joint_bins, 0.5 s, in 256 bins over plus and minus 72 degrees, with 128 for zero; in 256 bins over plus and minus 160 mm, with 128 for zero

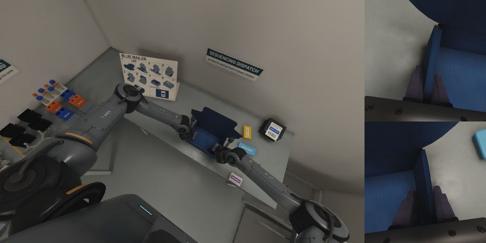R joints 56 28 -102 89 -36 -50 -50, 485 -99 835, 47 1 -88, 1 -100 -1, 32. L joints 65 25 -115 88 -36 -43 -38, 485 117 825, 44 0 -90, 1 -100 0, 13. Torso joints 556. Base. Camera 210 31 1665, 33 20 -92, 53 -85 0

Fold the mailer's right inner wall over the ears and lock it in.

128 128 128 128 129 128 128 66 128 128 128 128 128 128 128 27 128 128 128 128
